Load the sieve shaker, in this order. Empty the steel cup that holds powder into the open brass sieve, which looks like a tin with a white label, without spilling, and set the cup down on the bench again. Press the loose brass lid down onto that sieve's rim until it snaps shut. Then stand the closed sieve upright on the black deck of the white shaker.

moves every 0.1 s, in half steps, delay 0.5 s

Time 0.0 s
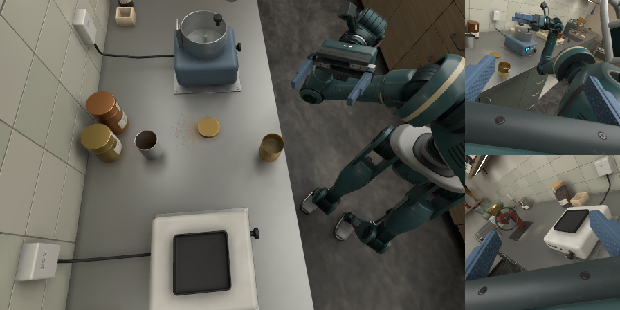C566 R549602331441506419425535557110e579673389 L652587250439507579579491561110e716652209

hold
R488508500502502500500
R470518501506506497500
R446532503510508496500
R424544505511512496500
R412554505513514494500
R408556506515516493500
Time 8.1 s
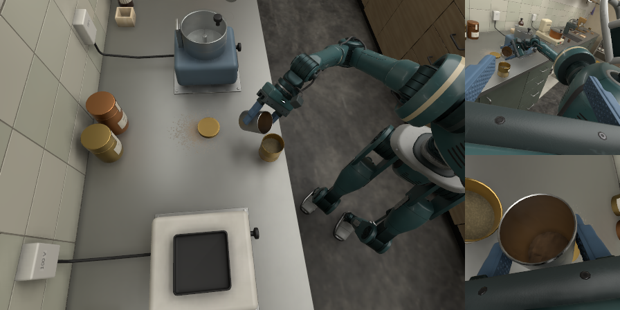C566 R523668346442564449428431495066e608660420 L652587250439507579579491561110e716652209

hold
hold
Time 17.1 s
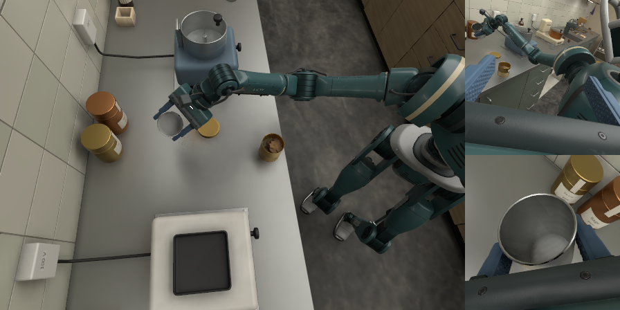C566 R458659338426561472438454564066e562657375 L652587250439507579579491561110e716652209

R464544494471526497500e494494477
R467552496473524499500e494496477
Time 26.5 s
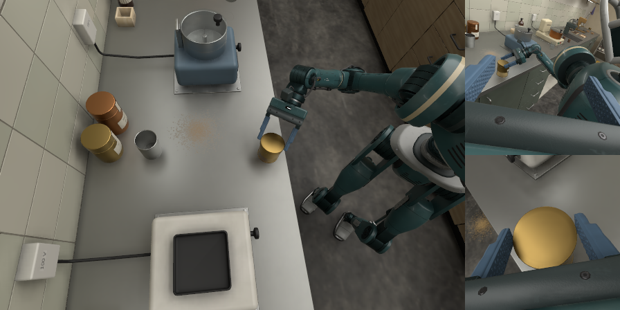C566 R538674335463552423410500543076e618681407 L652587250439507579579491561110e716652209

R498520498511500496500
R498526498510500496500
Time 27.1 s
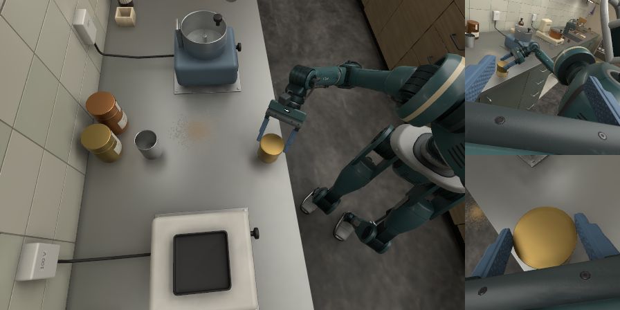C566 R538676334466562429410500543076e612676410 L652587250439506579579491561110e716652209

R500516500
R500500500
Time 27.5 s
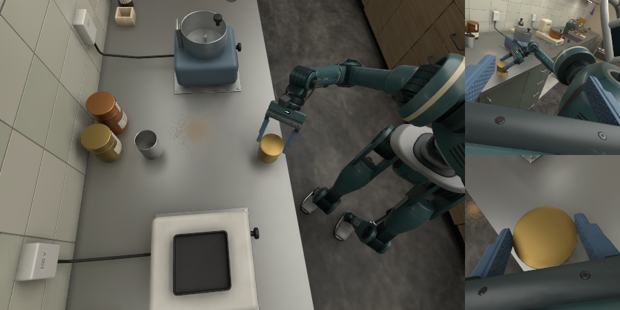C566 R538676334466563430410499543076e612676410 L653587250439506579579492561110e716652209

R494440489500502500500
R486428476
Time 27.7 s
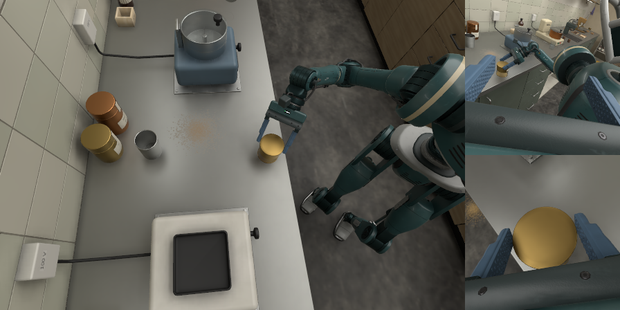C566 R538676334465563430410498543076e612676410 L653587250439506579579492561110e716652209

R475418462500504500500
R469414453500506500500
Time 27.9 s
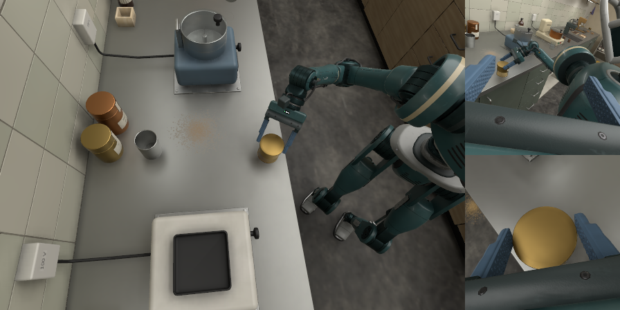C566 R538675334467565432410500543076e610675410 L652587250439507579578491561110e716652209

R466416445500508502500
R463422438498508502500
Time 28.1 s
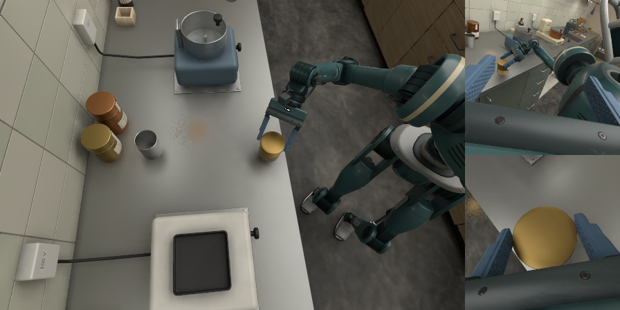C566 R538671334467565432410500543076e608674410 L652587250439507579579491561110e716652209

R457434428498510502500
R454450421498512500500
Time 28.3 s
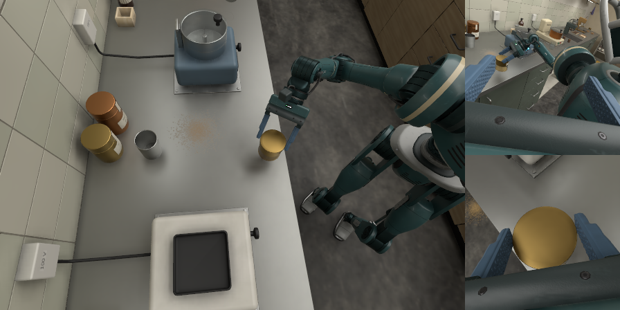C566 R535661329467565432410500544076e597668410 L652587250439507579579491561110e716652209

R449466416498512500500
R446480414498514502500
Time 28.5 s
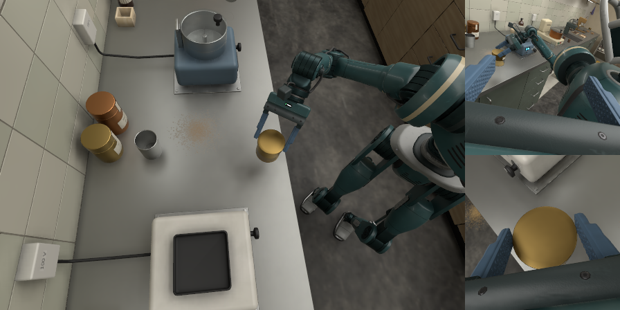C566 R531652323465566433412500547076e587660408 L652587250439507579579491561110e716652209

R444492412500514502500
R444500412500514500500e464356433
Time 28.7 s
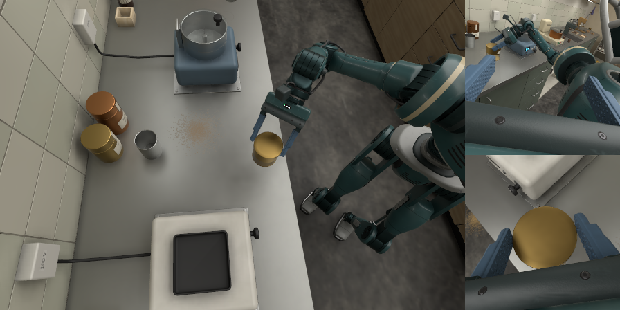C566 R528646318463565434413500549076e582656407 L652587250439507579579491561110e716652209

R442502411498514500500e469380414
R444506410498512502500
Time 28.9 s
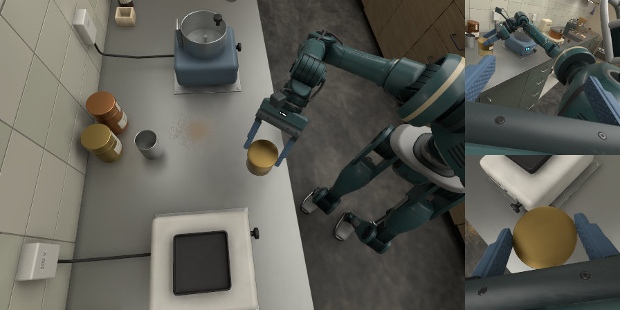C566 R521641307460565436415500553076e571637404 L652587250439507579578491561110e716652209

R446506414498512502500
R454506421500512500500
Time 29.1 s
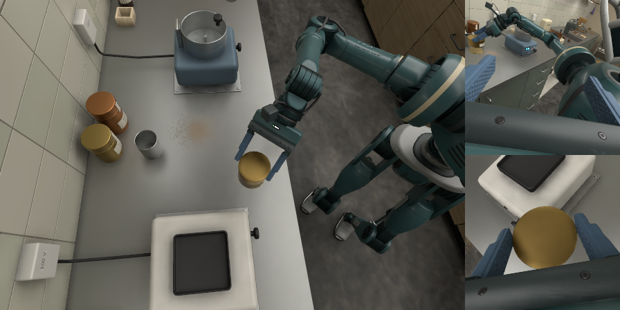C566 R515639297456565438418500558076e566621399 L652587250439507579578491561110e716652209

R462506434500508500500
R469506449498506502500
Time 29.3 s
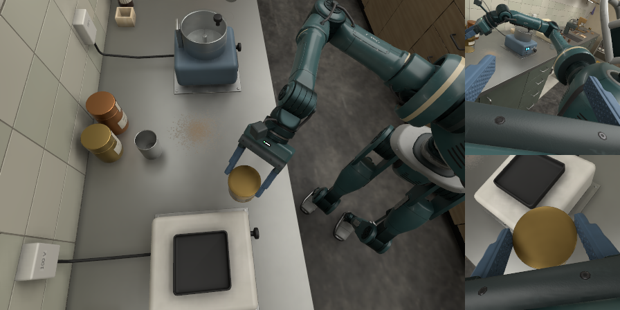C566 R511640290454565440421500561076e564613395 L652587250439507579578491561110e716652209

R481504473
hold
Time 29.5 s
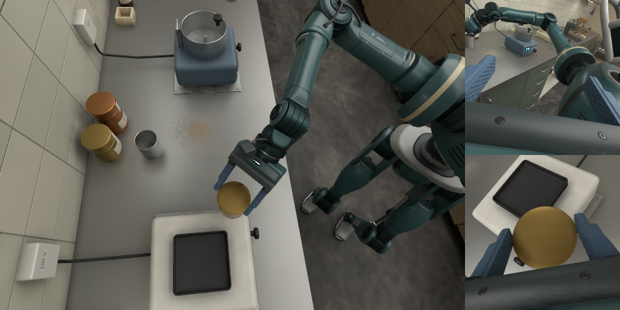C566 R503641278450565442424500565076e560599379 L652587250439507579578491561110e716652209

R498500502
hold
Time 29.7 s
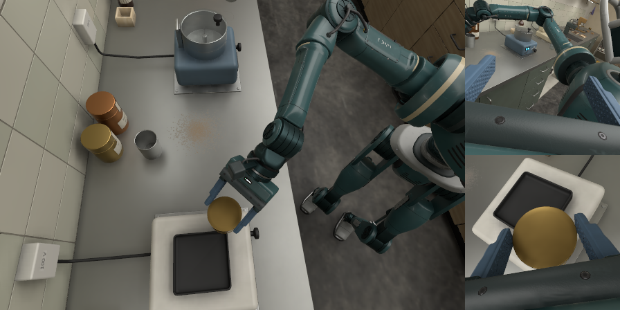C566 R500641271449565444426500567076e560596373 L652587250439507579578491561110e716652209

hold
hold
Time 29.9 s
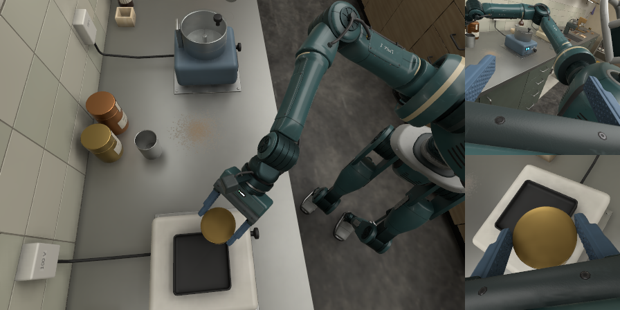C566 R497642266447564444427500569076e559594364 L652587250439507579578491561110e716652209

hold
R493500485
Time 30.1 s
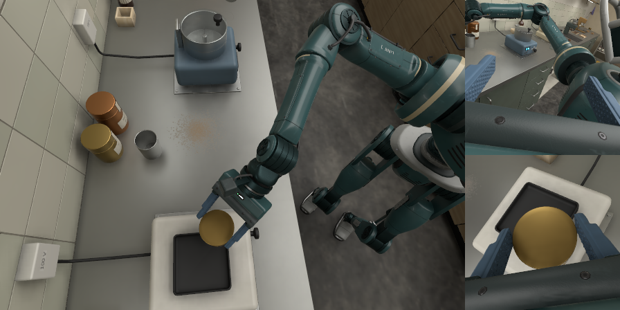C566 R497642266447564444427500568076e559594364 L652587250439507579578491561110e716652209

R482500467
R473502448
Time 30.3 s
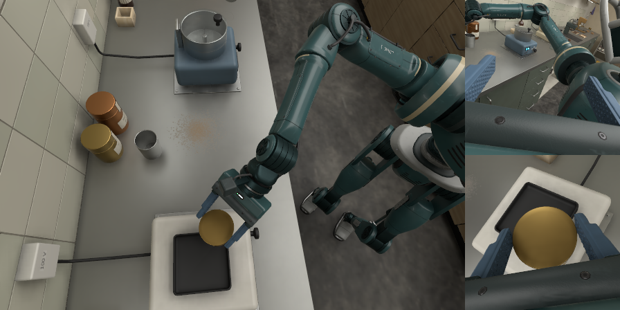C566 R497642266447564444427500568076e559595364 L652587250439507579579491561110e716652209

R467506441
R470512442500502500500
R475520452
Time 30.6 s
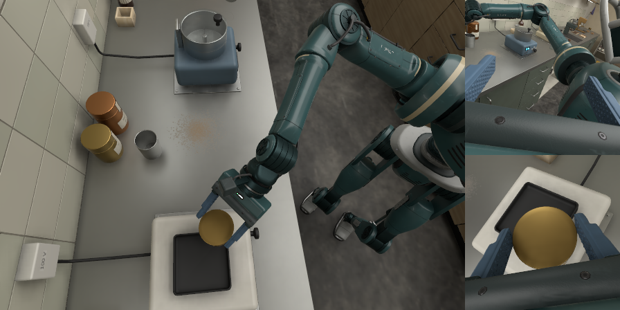C566 R497642266447564444427500568076e559595364 L652587250439507579579491561110e716652209

R484528468
R491530485
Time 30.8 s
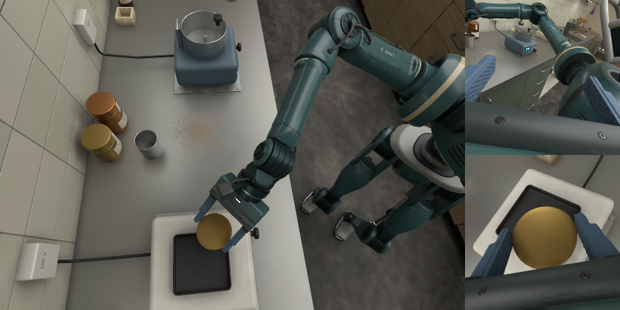C566 R495642263447564444427500568076e558594360 L652587250439507579579491561110e716652209

R497522496
R500512500
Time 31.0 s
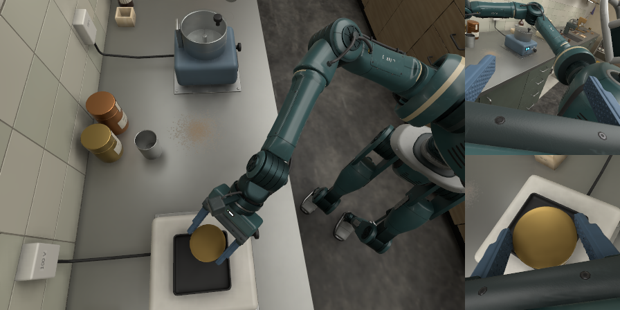C566 R491643255447564444427500569076e557596348 L652587250439507579579491561110e716652209

hold
hold
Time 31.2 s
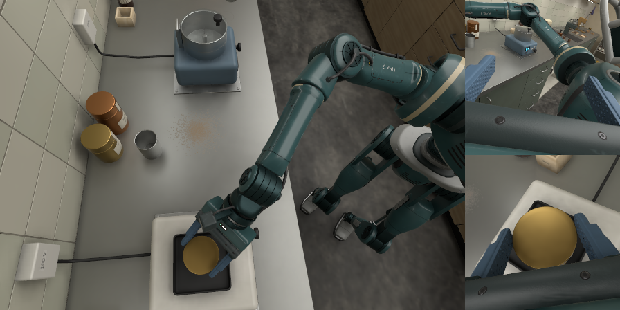C566 R488646250447564445428500569076e557599343 L652587250439507579579491561110e716652209

R500506500
hold
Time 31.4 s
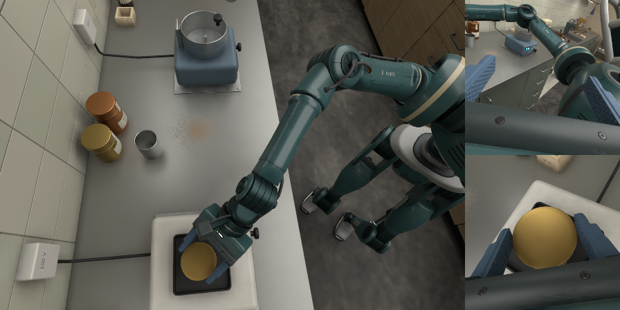C566 R488649249447564445428500569076e557600342 L652587250439507579579491561110e716652209

R500508500502500498526
hold
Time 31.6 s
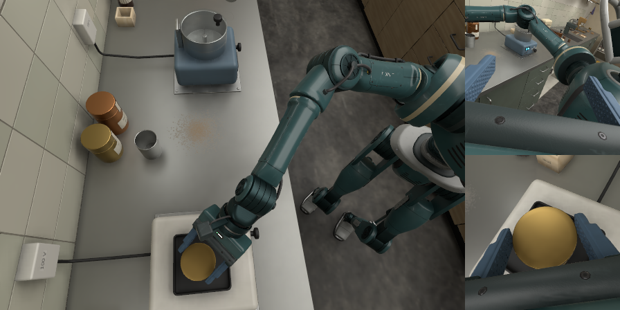C566 R488650249447564444428500569076e557600342 L652587250439507579579491561110e716652209

hold
hold
hold
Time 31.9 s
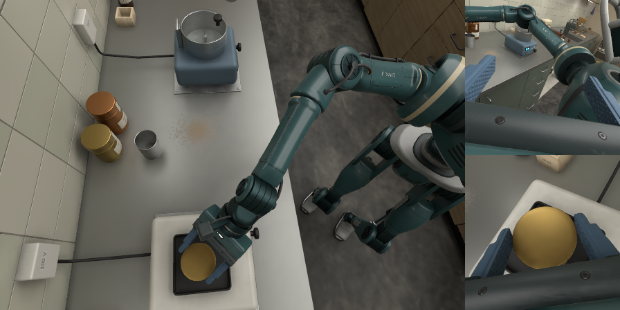C566 R488650249446564444428499569076e557600342 L652587250439507579579491561110e716652209

hold
R500498502500500500508
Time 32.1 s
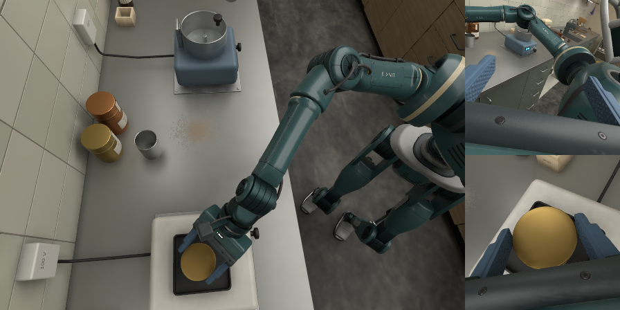C566 R488651249447564445428499569086e557600341 L652587250439507579579491561110e716652209

R505484505e498500513
R510468508e500492520
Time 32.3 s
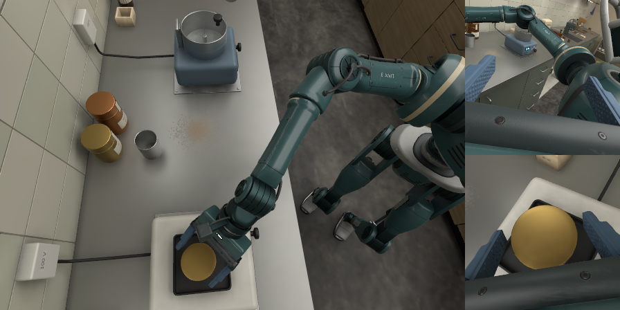C566 R488651249447564445428500569102e557600341 L652587250439507579579491561110e716652209

R515452518e505476530
R523440526
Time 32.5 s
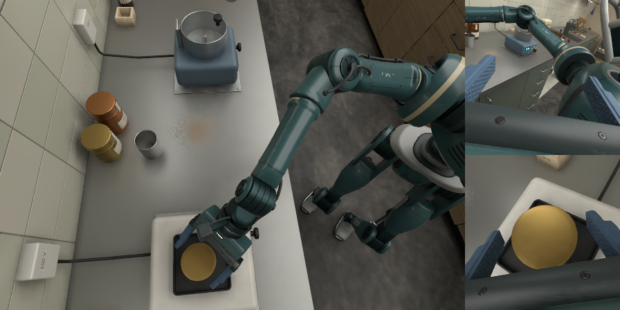C566 R488651249447564445428500569102e557600341 L652587250439506579579491561110e716652209

R533438535
R537440540
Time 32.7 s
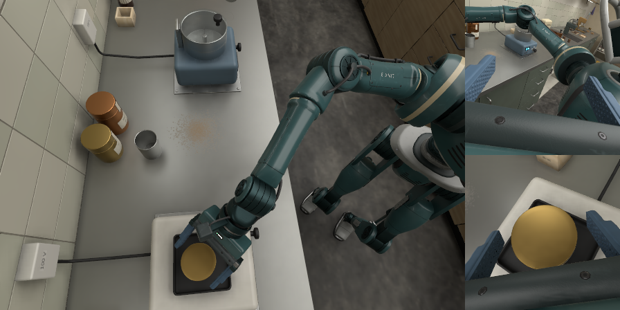C566 R488651249447564445428500569107e557600341 L652587250439507579579491561110e716652209

R537446540
R537454538
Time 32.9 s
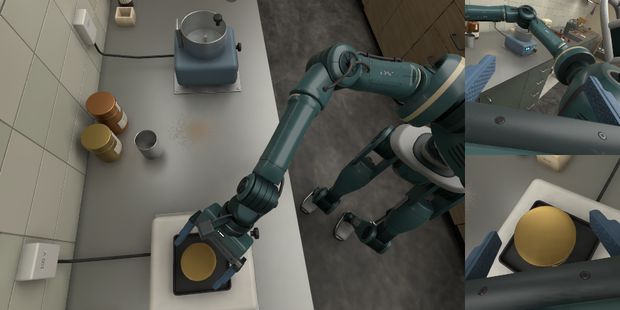C566 R489648250447564445428500569110e557600344 L652587250439507579579491561110e716652209

R530464531
R523474524
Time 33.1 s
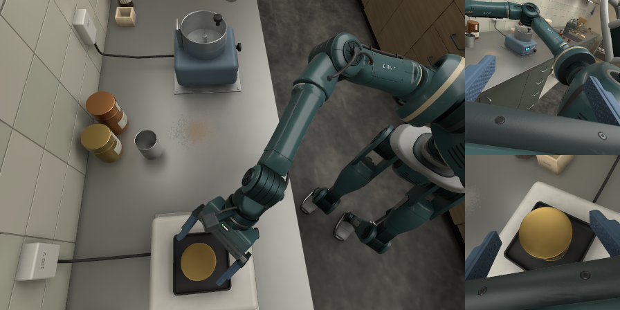C566 R491641253447564445428500569110e558596348 L652587250439506579579491561110e716652209

R512486512
R505496503
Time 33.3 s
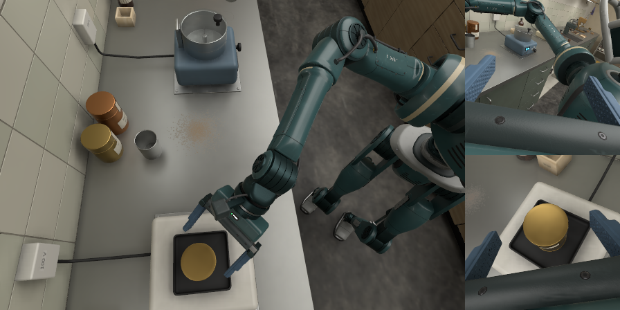C566 R495635257447564445428500569110e559592354 L652587250439506579579491561110e716652209

hold
R500500500
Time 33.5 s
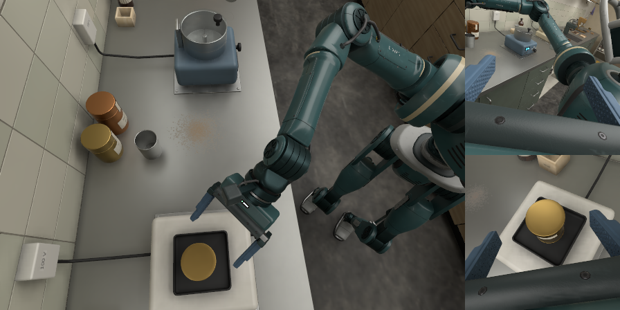C566 R500628262447564445428500569110e561589362 L652587250439506579579491561110e716652209

hold
hold
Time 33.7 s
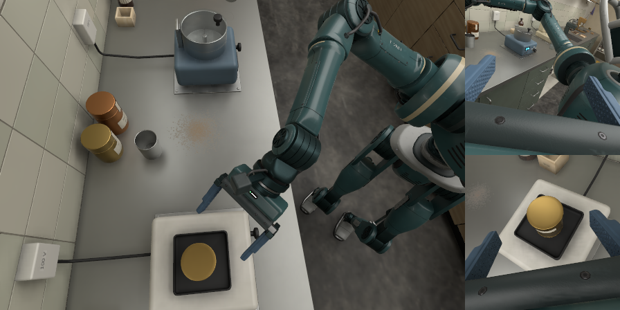C566 R502626264447564445428500569110e562588364 L652587250439506579579491561110e716652209

hold
hold
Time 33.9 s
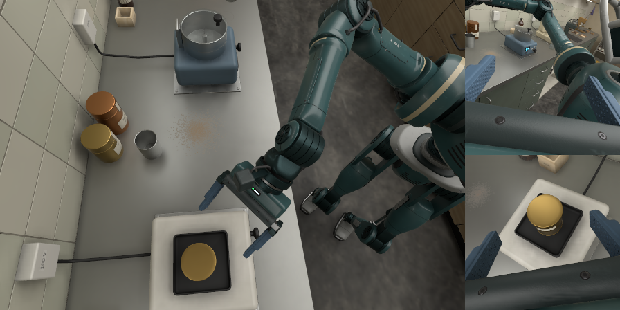C566 R502626264447564445428500569110e562588364 L652587250439506579579491561110e716652209

hold
hold
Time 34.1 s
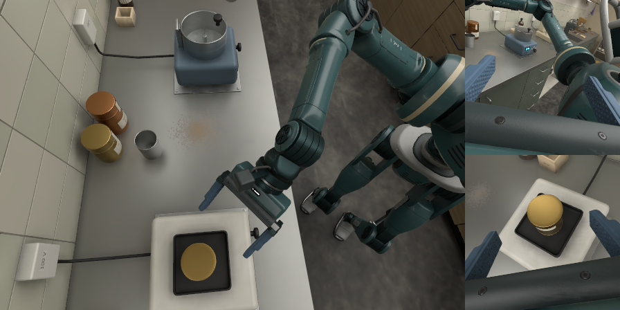C566 R502626264447564445428500569110e562588364 L652587250439506579579491561110e716652209

hold
hold
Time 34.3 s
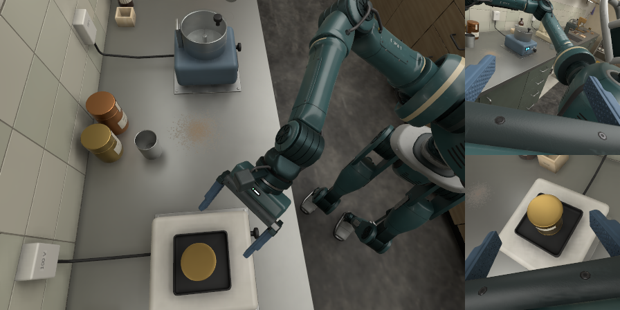C566 R502626264447564445428500569110e562588364 L652587250439507579579491561110e716652209

hold
hold
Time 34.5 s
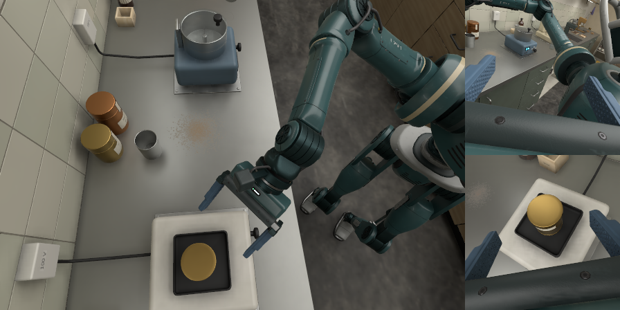C566 R502626264447564445428500569110e562588364 L652587250439507579579491561110e716652209

done
